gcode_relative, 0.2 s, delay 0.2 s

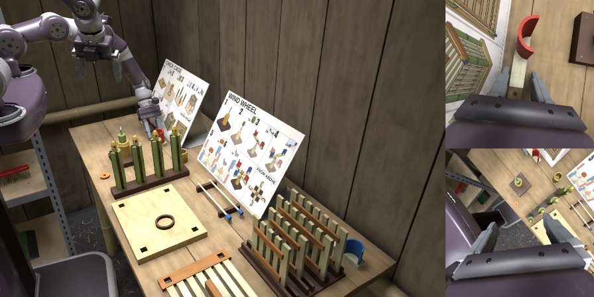R 334 -117 411, 2 32 -95, 93 -36 -10, 94. L 516 197 21, 8 -51 -86, -99 -17 1, 44. Base. Camera 323 -1178 747, 30 81 -51, 94 -35 -1

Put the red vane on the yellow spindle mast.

T2 G91 G1 X-0.2 Y-0.3 Z0.1 A0.0 B0.0 C0.0 S0.0
